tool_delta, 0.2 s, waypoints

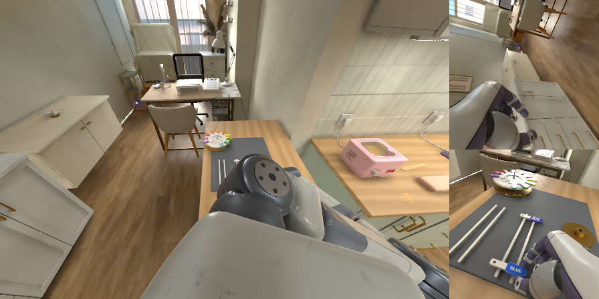R 120 608 437, -45 89 -3, -6 0 100, 5, tips 15 34 125, 15 62 125, 6 44 68, -10 40 60, -21 39 55. L -511 316 -281, -57 82 2, 6 6 -100, 12, tips 15 -28 125, 16 -66 126, 7 -43 74, -10 -40 66, -22 -39 59. Base. Head -73 42. Camera 640, 0 67 74, 100 0 0

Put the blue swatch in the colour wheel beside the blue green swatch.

R514512490495500509495t500506499i501493498m500500499r500501499l500501499 L500500500500500500499t500501500i500500500m500500500r500500499l500500500 B500500500 E501500
